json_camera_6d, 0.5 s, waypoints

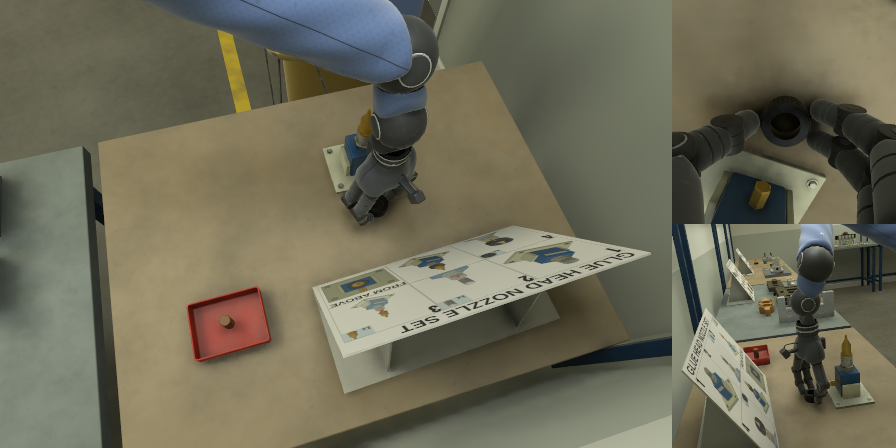R 83 -44 818, -2 38 93, -83 51 -22, 44, tips 0 -34 177, 15 33 178, -15 33 178. Camera 763, 2 -38 -92
{"arm": {"position": [0.083, -0.044, 0.818], "rotation": [0.555, 0.774, -0.305, -0.831, 0.509, -0.223], "gripper": 0.044, "thumb": [0.000, -0.034, 0.177], "index": [0.015, 0.033, 0.178], "middle": [-0.015, 0.033, 0.178]}}

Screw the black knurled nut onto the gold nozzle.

{"arm": {"position": [0.084, -0.044, 0.819], "rotation": [0.556, 0.773, -0.306, -0.831, 0.509, -0.223], "gripper": 0.021, "thumb": [0.000, -0.012, 0.170], "index": [0.015, 0.015, 0.173], "middle": [-0.015, 0.016, 0.173]}}
